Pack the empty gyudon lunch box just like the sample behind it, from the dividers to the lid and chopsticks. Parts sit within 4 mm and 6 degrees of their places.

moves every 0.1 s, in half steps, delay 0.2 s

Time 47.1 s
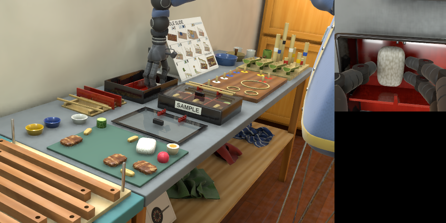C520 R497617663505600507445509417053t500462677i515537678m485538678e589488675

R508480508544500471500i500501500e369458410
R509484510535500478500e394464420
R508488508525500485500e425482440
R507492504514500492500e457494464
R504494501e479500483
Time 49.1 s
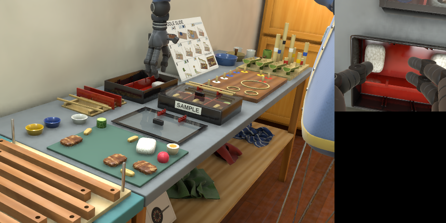C520 R496601655502600504454505411062t500457677i515541678m485541678e592474673

R496498362498448499500e447492475
R497498364498448499500e441486469
R497498366498450501500e435486462
R497498364498450501500e432488459
R497496364498448501500e426492452
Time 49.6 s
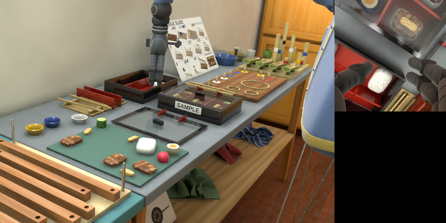C520 R495601621500600500498500400062t500457677i515542678m485541678e581471667

R495496364500448500500e423490447
R495498364500450500500e421490441
R497500364498450499500e422492437
R495498364498448499500e423492432
R497496366498448499500e424492428
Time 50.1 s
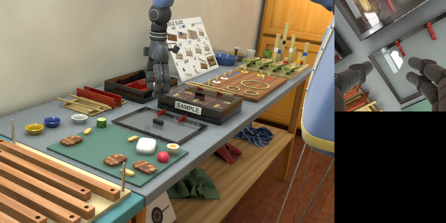C520 R493601586500600501543501410062t500457677i515542678m485541678e561466653

R497498364498450501500e424492422
R495498364498450501500
R495498364500448500500
R495496364500448500500e429496404
R495500366498450501500e434496400
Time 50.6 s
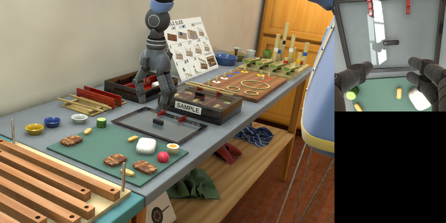C520 R492601551500600500579500438062t500457677i515542678m485541678e540463631

R496506368498452501500e439502401
R497516380498456501500e444512406
R499528415498468501500
R500532454498482501500
R502522485
